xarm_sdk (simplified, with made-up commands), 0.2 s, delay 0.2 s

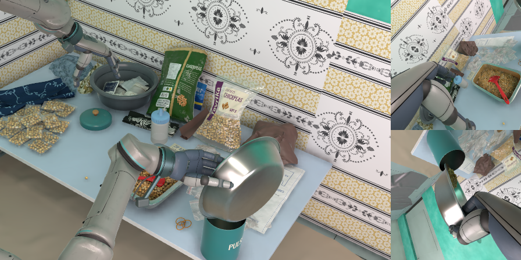R 693 -219 330, 72 -69 2, 58 59 -57, 0, tips 14 41 121, 17 53 120, 4 52 123, -12 53 120, -28 63 107. L 542 252 343, 0 0 -100, -100 -9 0, 93, tips 15 10 122, 21 -103 119, 4 -105 123, -13 -106 119, -28 -102 98. Camera 224 -919 1095, 38 70 -60, 91 -41 9
right.set_servo_cartesian([692.8, -219.3, 329.6, -88.3, 55.2, -132.4])
right.set_gripper_position(0)
right.move_thumb(14.0, 41.0, 121.3)
right.move_index(17.4, 53.0, 120.2)
right.move_middle(3.8, 52.4, 123.1)
right.move_ring(-12.5, 52.8, 119.6)
right.move_little(-27.6, 62.7, 107.4)
left.set_servo_cartesian([541.7, 252.4, 343.1, 180.0, 0.0, -84.6])
left.set_gripper_position(850)
left.move_thumb(15.0, 9.7, 122.0)
left.move_index(21.3, -103.4, 119.1)
left.move_middle(4.0, -104.9, 122.9)
left.move_ring(-12.6, -105.6, 119.4)
left.move_little(-28.3, -101.5, 98.4)

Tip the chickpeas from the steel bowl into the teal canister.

right.set_servo_cartesian([691.6, -216.5, 331.0, -86.4, 55.0, -131.4])
right.move_thumb(16.9, 77.0, 98.4)
right.move_index(20.2, 36.7, 113.3)
right.move_middle(6.0, 30.4, 109.0)
right.move_ring(-11.0, 47.1, 117.2)
right.move_little(-27.6, 62.6, 107.4)
left.set_servo_cartesian([541.5, 252.5, 343.3, 180.0, 0.0, -84.6])
